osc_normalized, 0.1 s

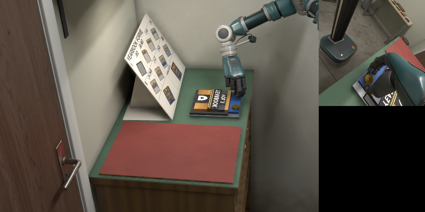R 365 -432 42, 1 1 -100, -24 97 0, 30, tips 15 24 125, 24 69 125, 6 70 125, -10 40 66, -21 39 60. Base. Camera 476 1348 1096, 9 -85 -52, -99 -6 -9

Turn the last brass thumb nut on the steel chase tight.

[0.001, 0.001, -0.009, -0.001, -0.007, 0.189, 0.39, 0.000, 0.000, 0.000, 0.000, 0.000, 0.000, 0.000, 0.000, 0.000, 0.000, 0.000, 0.000, 0.000, 0.000, 0.000, 0.000, 0.000, 0.000]
